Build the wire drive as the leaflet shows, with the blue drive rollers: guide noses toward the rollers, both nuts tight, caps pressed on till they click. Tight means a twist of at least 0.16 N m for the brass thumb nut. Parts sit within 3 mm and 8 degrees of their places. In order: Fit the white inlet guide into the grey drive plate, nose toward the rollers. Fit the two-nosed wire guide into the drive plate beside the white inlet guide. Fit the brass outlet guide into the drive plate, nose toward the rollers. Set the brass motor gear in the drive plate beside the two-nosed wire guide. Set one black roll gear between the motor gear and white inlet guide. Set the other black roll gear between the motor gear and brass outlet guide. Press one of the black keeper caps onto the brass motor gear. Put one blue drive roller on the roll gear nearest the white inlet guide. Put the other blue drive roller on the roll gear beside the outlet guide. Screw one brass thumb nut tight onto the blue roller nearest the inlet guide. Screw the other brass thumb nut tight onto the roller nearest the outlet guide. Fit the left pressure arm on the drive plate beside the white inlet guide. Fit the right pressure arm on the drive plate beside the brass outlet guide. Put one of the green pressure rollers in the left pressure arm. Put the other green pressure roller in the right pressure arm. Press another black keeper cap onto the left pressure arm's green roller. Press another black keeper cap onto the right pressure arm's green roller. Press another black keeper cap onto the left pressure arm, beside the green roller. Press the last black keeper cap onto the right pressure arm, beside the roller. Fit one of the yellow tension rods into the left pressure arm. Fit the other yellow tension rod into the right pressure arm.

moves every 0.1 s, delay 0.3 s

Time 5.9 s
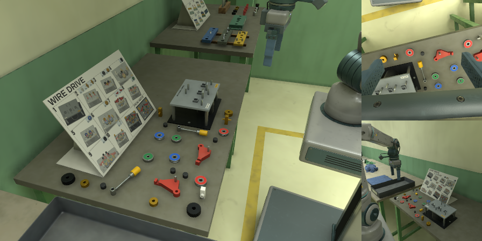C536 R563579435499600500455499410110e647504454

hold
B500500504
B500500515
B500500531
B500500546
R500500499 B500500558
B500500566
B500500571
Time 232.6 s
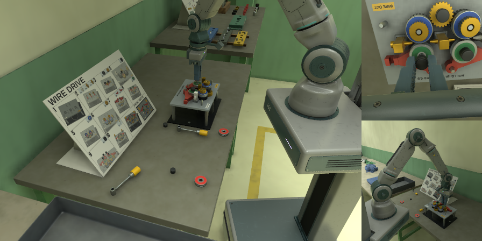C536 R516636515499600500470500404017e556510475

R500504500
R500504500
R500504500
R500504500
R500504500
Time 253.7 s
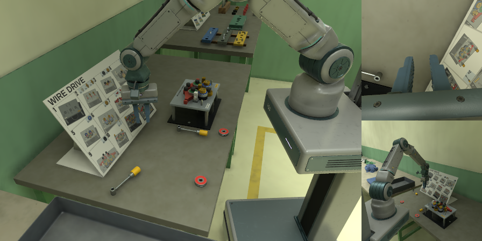C536 R464639439500600500400500494022e533526426

R478516444500523500500
R479518445500521500500
R481519448500520501500
R486520458500515501500
R491519471500510501500
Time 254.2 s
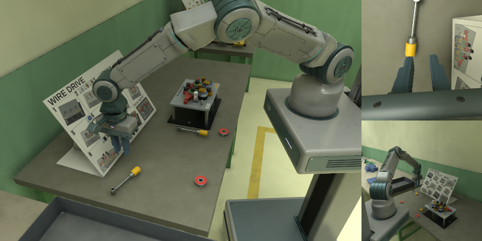C536 R451647408501600500408501539022e528543407

R495512486499505501500
R498503496
hold
R501500501500500500500
R500502500500500500508
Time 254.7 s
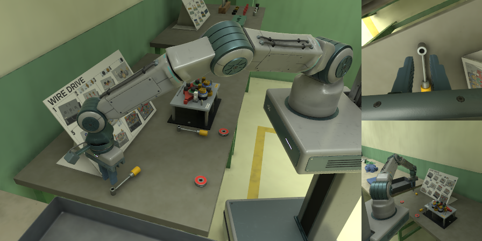C536 R445655391500600500418500557022e525560399

R500510500
R500520501
R500526501
R500526500501499500500
R501521500
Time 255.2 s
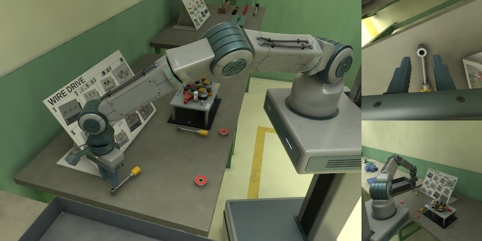C536 R446658392500600500418500557030e524560399

R501515500500500500500
R500507500
hold
hold
R500499500500500500470
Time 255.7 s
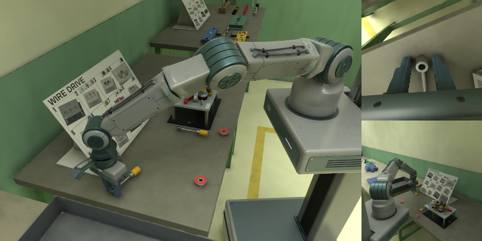C536 R446670392500600500418500557030e522569399

hold
hold
hold
hold
hold
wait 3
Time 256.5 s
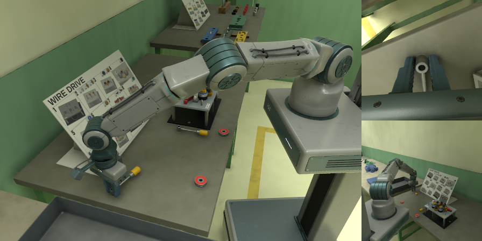C536 R446670392500600500418500557016e522569399

hold
R501485502500497500500
R504469505500494500500
R513458516500488500500
R522457529500482499500
R530461538500477499500
R534468544500474499500
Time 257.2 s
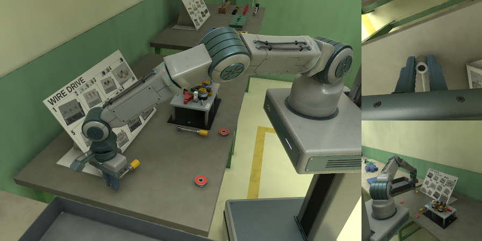C536 R447661393500600500414500551016e523563399

R536475546500473499500
R537479548501471499500
R538483549501470499500
R538485549500469499500
R538487549500468499500
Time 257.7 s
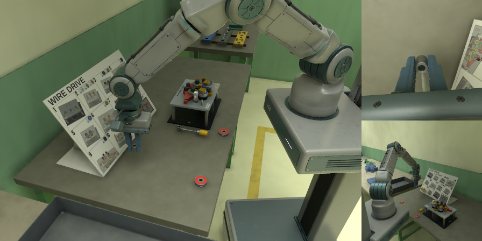C536 R464644415499600500400499508016e533534409

R539488550500468499500
R539490550500469500500
R539491549500470500500
R539493549501471499500
R538494549501472499500
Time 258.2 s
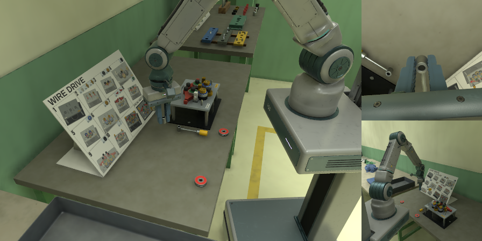C536 R486636442500600500413500450016e543515429

R538496550500473500500
R538497550500476500500
R536501546500480500500
R531505539500483499500
R519514524500490499500
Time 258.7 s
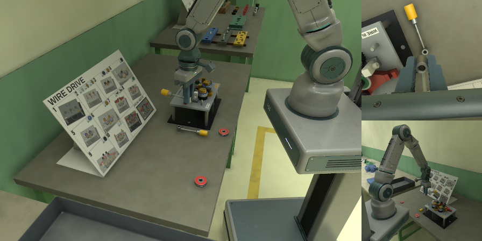C536 R507633469499600500451500413016e555505448

R507520509
R500514500
hold
hold
R500500501
